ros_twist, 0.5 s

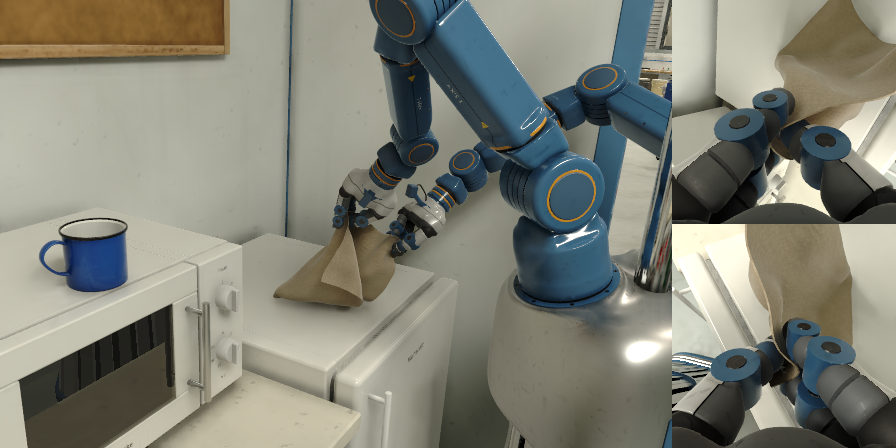R 404 247 999, -11 72 -68, 98 21 6, 0, tips 0 -6 116, 16 8 120, -19 3 117. L 364 374 1072, 48 36 -80, -35 -76 -55, 0, tips 0 4 116, 21 -1 116, -16 -10 120. Camera -715 722 1426, 91 -27 -31, -27 -96 5

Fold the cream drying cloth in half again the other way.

right_twist: {linear: {x: 0.010, y: -0.004, z: 0.116}, angular: {x: -0.14, y: -0.14, z: 0.15}}
right_gripper: {position: 0.000}
right_thumb: {thumb_x: 0.000, thumb_y: 0.000, thumb_z: 0.000}
right_index: {index_x: 0.000, index_y: 0.000, index_z: 0.000}
right_middle: {middle_x: 0.000, middle_y: 0.000, middle_z: 0.000}
left_twist: {linear: {x: -0.017, y: 0.006, z: 0.024}, angular: {x: -0.63, y: -0.11, z: -0.08}}
left_gripper: {position: 0.000}
left_thumb: {thumb_x: 0.000, thumb_y: 0.000, thumb_z: 0.000}
left_index: {index_x: 0.000, index_y: 0.000, index_z: 0.000}
left_middle: {middle_x: 0.000, middle_y: 0.000, middle_z: 0.000}
